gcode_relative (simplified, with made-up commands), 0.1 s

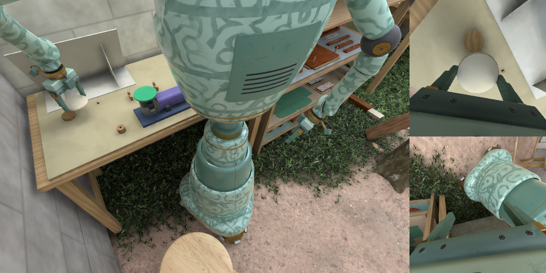R -23 -343 644, 11 44 -89, -53 78 32, 110. L 311 546 857, 0 0 -100, 79 -61 0, 88. Base. Camera -481 254 1408, 60 -21 -77, -34 -94 -1

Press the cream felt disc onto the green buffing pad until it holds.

T2 G91 G1 X-7.2 Y-21.8 Z7.1 A0.0 B0.1 C-1.7 S87.5
